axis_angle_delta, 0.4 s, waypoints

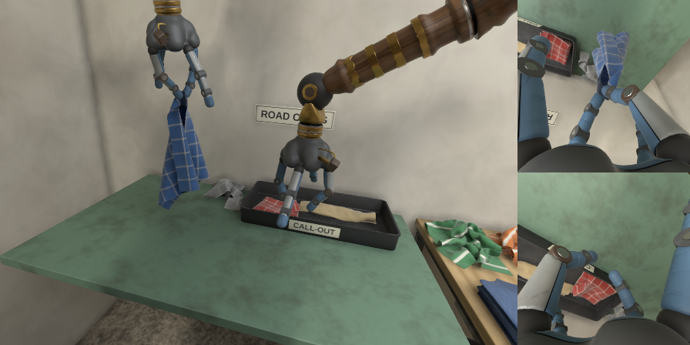R 580 -162 169, 0 0 -100, 17 99 0, 36, tips 0 -28 179, 146 0 158, 0 27 179, -146 0 157. L 609 193 423, 23 1 -97, -88 44 -21, 0, tips 0 9 179, 116 0 177, 0 -11 179, -116 0 177. Base. Camera -42 -196 485, 90 22 -36, 26 -96 6

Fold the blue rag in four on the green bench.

right position: 0.0 0.0 0.0; gripper: 3.6; thumb: 0.0 0.0 0.0; index: 0.0 0.0 0.0; middle: 0.0 -0.1 0.0; ring: 0.0 0.0 0.0
left position: -2.9 -5.5 0.0; rotation: -0.25 0.07 0.97 15.5; gripper: 0.0; thumb: 0.0 -1.2 -0.7; index: 0.0 0.0 0.0; middle: 0.0 1.7 -1.0; ring: 0.0 0.0 0.0
base: 0.0 0.0 0.0
